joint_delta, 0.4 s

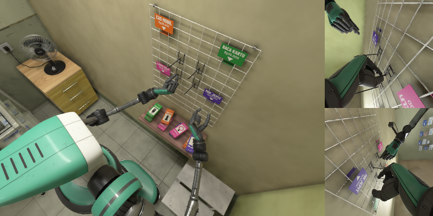R joints 21 61 -25 107 27 31 -73, 555 -235 413, 78 4 62, -5 100 0, 23, tips 15 21 125, 15 73 126, 6 44 74, -10 40 66, -21 39 60. L joints 40 15 -34 99 -12 -2 -67, 610 1 468, 78 4 62, -5 100 0, 0, tips 15 -38 125, 16 -53 126, 6 -43 74, -10 -40 66, -21 -39 60. Torso joints 376. Base. Camera 101 -342 1131, 40 34 -85, 66 -75 1

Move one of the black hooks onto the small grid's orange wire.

R500500500500500500500499t500500500i500500500m500500501r500500499l500500500 L505502498503502494502501t501492498i501507497m500500494r500500495l501499496
